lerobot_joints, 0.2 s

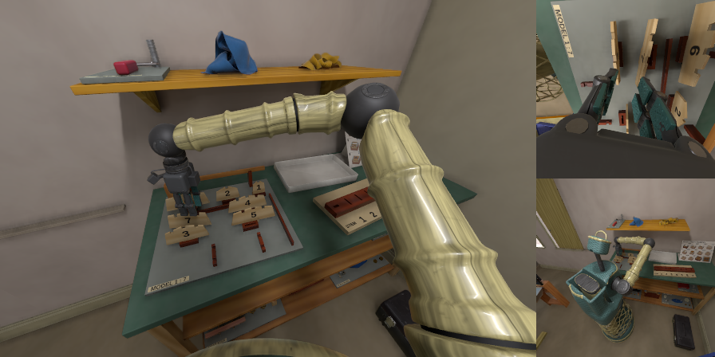R joints 114 3 81 99 -67 -79 3, 561 266 1066, -1 0 -100, 100 -1 -1, 35. Torso joints 620. Base. Head 1 36. Camera 138 1 1485, 81 2 -58, 2 -100 0
{"j1.pos": 114.0, "j2.pos": 2.5, "j3.pos": 80.8, "j4.pos": 99.1, "j5.pos": -66.6, "j6.pos": -79.0, "j7.pos": 2.6, "grip.pos": 32, "t1.pos": 619.7, "forward.pos": 0.0, "left.pos": 0.0, "turn_left.pos": 0.0, "pan.pos": 1.2, "tilt.pos": 35.6}

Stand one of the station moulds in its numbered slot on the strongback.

{"j1.pos": 112.0, "j2.pos": -0.7, "j3.pos": 80.6, "j4.pos": 93.8, "j5.pos": -68.2, "j6.pos": -79.1, "j7.pos": -4.9, "grip.pos": 32, "t1.pos": 620.0, "forward.pos": 0.0, "left.pos": 0.0, "turn_left.pos": 0.0, "pan.pos": 1.1, "tilt.pos": 35.6}
